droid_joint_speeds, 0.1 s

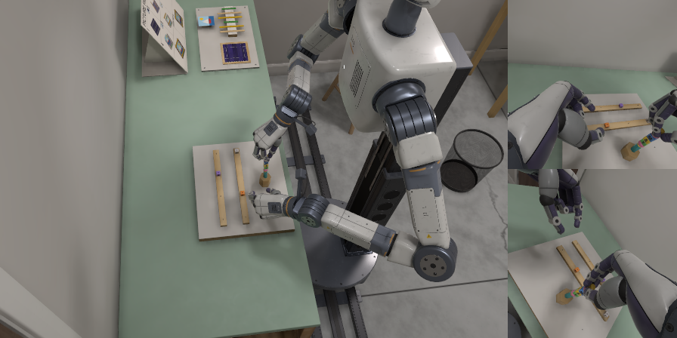R joints 15 26 -65 128 0 -83 46, 339 -3 187, -1 1 -100, 90 44 0, 2, tips 15 38 124, 23 52 125, 5 59 125, -10 42 57, -22 41 52. L joints -20 45 -21 124 33 -27 58, 381 132 192, 7 -74 -67, -100 -10 0, 20, tips 15 -22 124, 15 -71 126, 6 -43 74, -10 -41 66, -21 -39 59. Torso joints 895. Base. Camera 541 828 1388, -10 -55 -83, -99 14 3

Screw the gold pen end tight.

[-0.42, -0.87, 0.13, -0.40, -1.30, -1.14, 1.11, 1.00, 0.000, 0.000, 0.000, 0.000, 0.000, 0.000, 0.000, 0.000, 0.000, -0.001, 0.010, -0.010, 0.000, 0.000, 0.000, 0.01, 0.00, 0.00, -0.01, 0.00, 0.00, 0.00, 0.79, 0.000, 0.000, 0.000, 0.000, 0.000, 0.000, 0.000, 0.000, 0.000, 0.000, 0.000, 0.000, 0.000, 0.000, 0.000, 0.000, 0.000, 0.000, 0.00]
